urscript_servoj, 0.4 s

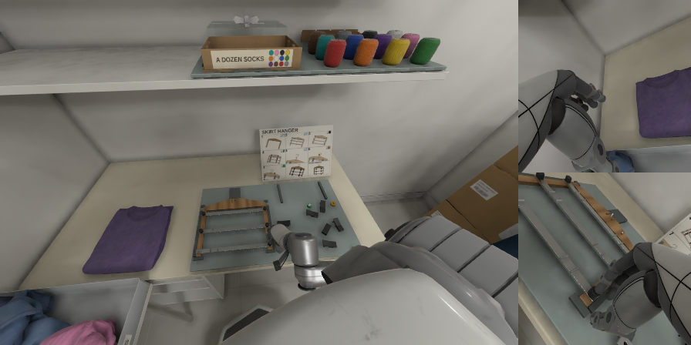R joints -12 47 -54 131 -19 -69 69, 338 -230 820, 0 0 -100, 100 -1 0, 26, tips 15 30 134, 26 71 135, 6 72 135, -11 44 71. L joints 1 76 12 135 65 -82 42, 495 450 1171, 0 0 -100, -100 0 0, 104, tips 9 10 133, 25 -112 135, 6 -113 135, -11 -113 131. Torso joints 835. Base. Head -29 46. Camera 123 -38 1535, 61 -33 -72, -48 -88 0
servoj([-0.2115, 0.8211, -0.9370, 2.2903, -0.3330, -1.1998, 1.2101]) # right
rq_move(192) # right
set_thumb([0.015, 0.030, 0.134]) # right
set_index([0.026, 0.071, 0.135]) # right
set_middle([0.006, 0.072, 0.135]) # right
set_ring([-0.011, 0.044, 0.071]) # right
servoj([0.0262, 1.3345, 0.2176, 2.3633, 1.1337, -1.4301, 0.7325]) # left
rq_move(0) # left
set_thumb([0.009, 0.010, 0.133]) # left
set_index([0.025, -0.112, 0.135]) # left
set_middle([0.006, -0.113, 0.135]) # left
set_ring([-0.011, -0.113, 0.131]) # left
set_torso([0.835])
set_base([0.000, 0.000, 0.0000])
set_head([-0.4993, 0.7979])

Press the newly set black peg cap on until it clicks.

servoj([-0.2226, 0.8091, -0.9402, 2.2346, -0.3542, -1.1505, 1.2260]) # right
rq_move(191) # right
set_index([0.025, 0.072, 0.136]) # right
set_middle([0.006, 0.071, 0.135]) # right
servoj([0.0349, 1.3368, 0.2083, 2.3603, 1.1330, -1.4302, 0.7346]) # left
set_base([0.000, 0.000, 0.0001])
